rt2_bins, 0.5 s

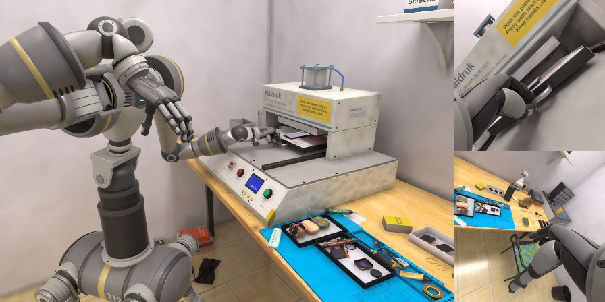R 444 -290 1172, 0 0 -100, 100 0 0, 81, tips 13 -10 103, 18 89 104, 3 90 105, -11 90 102, -24 88 86. L 499 526 902, 46 48 -75, -51 -54 -67, 1, tips 13 -32 104, 20 -46 106, 5 -46 105, -8 -34 52, -18 -33 47. Camera 757 -771 1333, -34 88 -34, 93 36 -2

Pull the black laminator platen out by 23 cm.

0 128 128 128 128 128 128 0 128 128 128 128 128 128 128 128 128 128 128 128 128 128 128 68 65 128 128 128 128 255 128 128 128 128 128 128 128 128 128 128 128 126 129 127 126
